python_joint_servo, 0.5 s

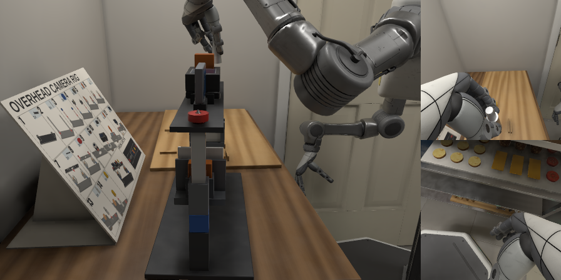R joints 2 14 -33 98 -155 87 -162, 299 -20 556, -62 1 -78, 73 36 -58, 104, tips 9 -10 133, 25 112 135, 7 113 135, -11 113 131. L joints 13 75 31 105 115 -99 9, 463 488 1119, -21 -39 -90, -88 48 -1, 14, tips 16 -33 134, 25 -62 135, 7 -64 135, -11 -47 60. Torso joints 669. Base. Camera 7 1220 1177, 51 -79 -33, -84 -54 0
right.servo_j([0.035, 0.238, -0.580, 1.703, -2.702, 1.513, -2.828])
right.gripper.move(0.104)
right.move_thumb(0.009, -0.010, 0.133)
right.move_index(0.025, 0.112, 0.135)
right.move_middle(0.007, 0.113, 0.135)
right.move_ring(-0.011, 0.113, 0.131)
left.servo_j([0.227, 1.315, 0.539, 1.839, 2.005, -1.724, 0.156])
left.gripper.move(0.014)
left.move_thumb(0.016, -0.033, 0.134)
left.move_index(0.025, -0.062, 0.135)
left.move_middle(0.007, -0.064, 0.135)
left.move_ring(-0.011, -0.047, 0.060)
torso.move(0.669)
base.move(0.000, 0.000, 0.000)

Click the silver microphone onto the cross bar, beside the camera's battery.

right.servo_j([0.036, 0.239, -0.579, 1.708, -2.701, 1.519, -2.827])
left.servo_j([0.109, 1.620, 0.457, 1.386, 2.310, -1.854, -0.382])
left.gripper.move(0.000)
left.move_thumb(0.016, -0.057, 0.126)
left.move_index(0.023, -0.053, 0.132)
left.move_middle(0.005, -0.049, 0.127)
torso.move(0.667)
